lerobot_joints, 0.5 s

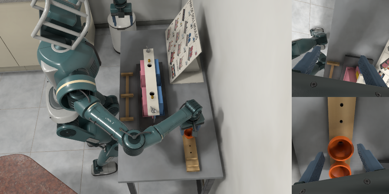R joints 80 58 -87 82 -94 84 -69, 510 -376 84, 0 0 -100, -100 -6 0, 68. L joints 104 72 -85 129 -74 102 -44, 330 278 241, 0 0 -100, 97 -23 0, 80. Torso joints 357. Base. Camera 215 -969 1378, 9 54 -84, 97 -24 -5
{"right_j1.pos": 80.4, "right_j2.pos": 57.8, "right_j3.pos": -86.9, "right_j4.pos": 82.1, "right_j5.pos": -94.4, "right_j6.pos": 84.3, "right_j7.pos": -68.9, "right_grip.pos": 62, "left_j1.pos": 104.3, "left_j2.pos": 71.8, "left_j3.pos": -84.6, "left_j4.pos": 128.7, "left_j5.pos": -74.5, "left_j6.pos": 101.8, "left_j7.pos": -44.5, "left_grip.pos": 72, "t1.pos": 357.4, "forward.pos": 0.0, "left.pos": 0.0, "turn_left.pos": 0.0}

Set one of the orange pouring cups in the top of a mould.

{"right_j1.pos": 78.1, "right_j2.pos": 57.2, "right_j3.pos": -87.5, "right_j4.pos": 81.2, "right_j5.pos": -95.4, "right_j6.pos": 81.5, "right_j7.pos": -69.0, "right_grip.pos": 62, "left_j1.pos": 104.2, "left_j2.pos": 71.8, "left_j3.pos": -84.6, "left_j4.pos": 128.7, "left_j5.pos": -74.5, "left_j6.pos": 101.8, "left_j7.pos": -44.5, "left_grip.pos": 72, "t1.pos": 357.4, "forward.pos": 0.0, "left.pos": 0.0, "turn_left.pos": 0.0}
